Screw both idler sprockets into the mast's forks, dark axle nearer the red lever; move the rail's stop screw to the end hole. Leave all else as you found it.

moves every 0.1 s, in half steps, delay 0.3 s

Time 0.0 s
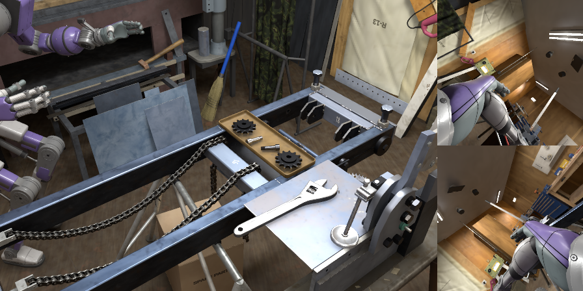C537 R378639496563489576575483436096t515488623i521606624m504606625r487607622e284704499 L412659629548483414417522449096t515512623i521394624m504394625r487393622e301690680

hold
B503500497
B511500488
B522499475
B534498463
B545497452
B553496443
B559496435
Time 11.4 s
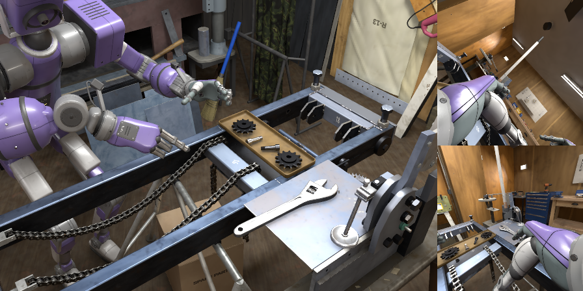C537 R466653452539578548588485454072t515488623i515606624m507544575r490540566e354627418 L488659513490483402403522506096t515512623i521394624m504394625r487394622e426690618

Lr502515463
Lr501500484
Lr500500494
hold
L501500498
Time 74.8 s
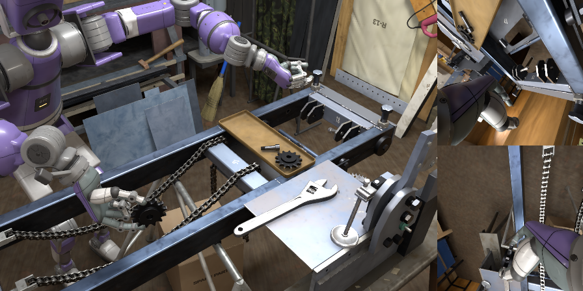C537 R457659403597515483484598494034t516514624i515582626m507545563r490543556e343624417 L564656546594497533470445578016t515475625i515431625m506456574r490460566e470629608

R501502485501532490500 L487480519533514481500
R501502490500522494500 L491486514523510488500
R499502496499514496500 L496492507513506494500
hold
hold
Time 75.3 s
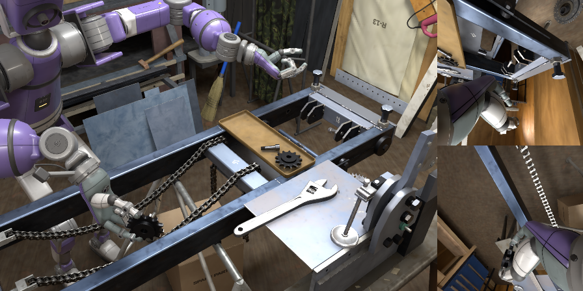C537 R456661397585506448493600500034t516514624i515582626m507545563r490543556e347626417 L559649552594468509469424557016t515475625i515431625m506456574r490460566e463633618

hold
Lt507494501i502494501m499501496r500500496
Lt508484496i502492501
Lt508483495i502492501m499501496r500501497
Lt506483494i502492501m500501496r500501498
Lt505484492i503492500r500502498
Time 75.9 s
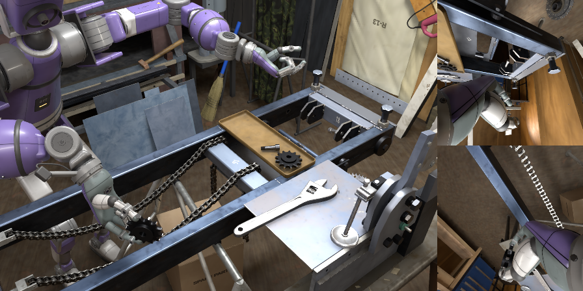C537 R456661396582504443495600501034t516515624i515582626m507545563r490543556e348627417 L559648552594465505468422553016t517474625i516430625m506456573r490460565e462633619

Lt504484491i503492500m500501497r500501498
Lt503485490i503492500m500501497r500501498
Lt503486489i502492499m500502497
Lt502487489i501492499
Lt502490491i501492499r500500499
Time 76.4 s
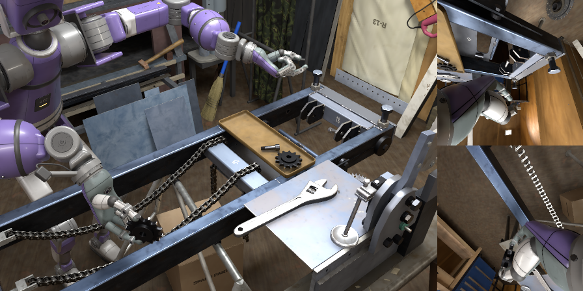C537 R456661396582504443495600501034t516515624i515582626m507545563r490543556e348627417 L559648552594465505468422553000t527447615i520417627m505458567r490462560e462633619

R500498500 Lt502491493i501492499
Lt501491490i501492499
Lt501490490i501492498
L501500498i501492498 B500500501
L499500496t500495495i501492498 B500500502
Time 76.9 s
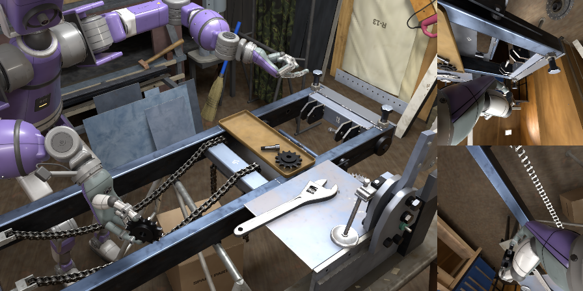C537 R456661396582504443495600501034t516515624i515582626m507545563r490543556e348627417 L559648552594465505468422553000t531429600i522404625m505460564r490462559e462633619

L501500492i500492497 B500500503
L500498487500502500500i500493497 B500500504
L499498485i500494498 B500500506
L498500480500504500500t500500499i501493497 B500500507
L499500477 B500501508
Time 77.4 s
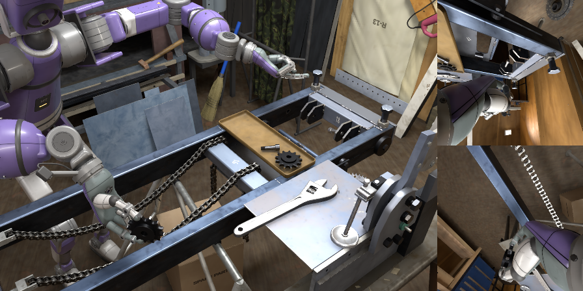C537 R457661397583504444495600500034t516515624i515582626m507545563r490543556e349627417 L559648552594465505468422553000t532418590i524391622m505460564r490462558e462633619

L500500475500504500500 B501501509
L501500471500504500500t500500499i500497498 B501500510
L499500466500504500500i500497498 B500500512
L497500463500506500500t500500499i500497498 B500500513
L497500463500506500500t499500498i500496497 B500501514
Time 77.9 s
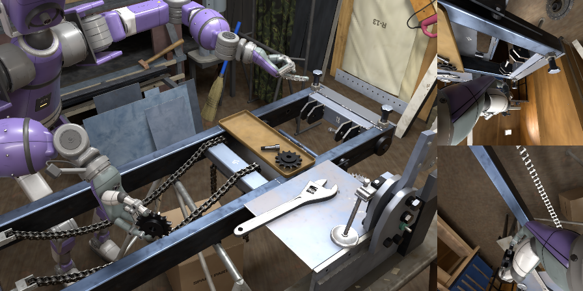C537 R461661400584504446495600500034t516515624i515582626m507545563r490543556e353627417 L559647553594465505468422553000t532418588i524382618m505460564r490462558e463632619

L500500460500506500500i500496497 B501501515
L498500453500506500500i501495496 B501501516
L499500451500506500500t500500499i501494496 B501500517
L498500449500508500500i501493495 B500500518
L498498447500508500500i500494495e519486473 B500501519
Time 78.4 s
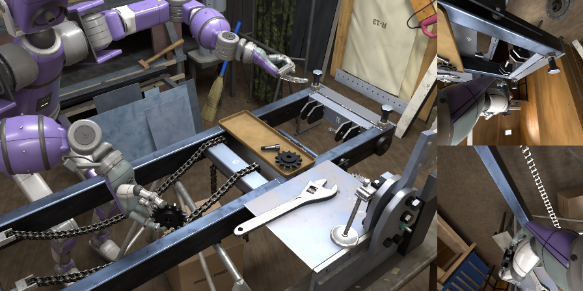C537 R469661405587504450495600500034t516515624i515582626m507545563r490543556e359627418 L559648552594465505468422553000t531417586i525377615m505460564r490462558e464631619

L496500446500508500500i500495496e518488470 B500501520
L498500442500508500500i500495495e521488467 B501501521
L498502441500508500500i501494495 B501501521
L499498439500510500500i501495495 B501501521
L497500438499510502500i500495495 B501501522
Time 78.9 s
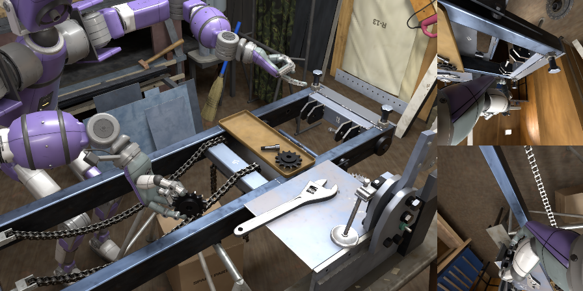C537 R479661413590504456495600500034t516514624i515582626m507545563r490543556e369627418 L559647552594465505468422553000t531417585i525367608m505460564r490462558e464628619

L496500436500510500500i500497497 B501501523
L497500432500510500500i500496496 B500501524
L499500432500510500500i500497497 B500501524
L496498434500510500500 B501501524
L498498430500510500500i500498497e519490460 B501501525
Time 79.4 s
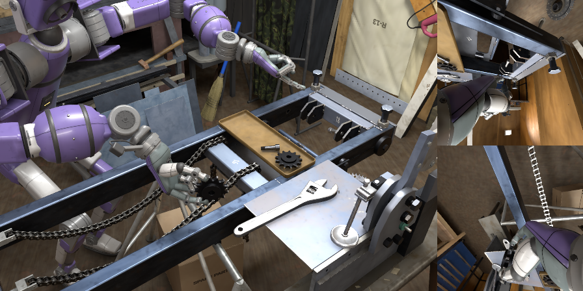C537 R490661424593504464495600499034t516515624i515582626m507545563r490543556e380627420 L559648552594465505468422553000t531417585i526359600m505460564r490462558e465627619

Re500492500 L498502430500510500500i501498497e519488456 B501501525
L496500429500510500500e521494454 B501501525
L496498429500510500500i501498497 B501500525
L498500428500510500500 B500501526
L496500427500510500500 B500501526
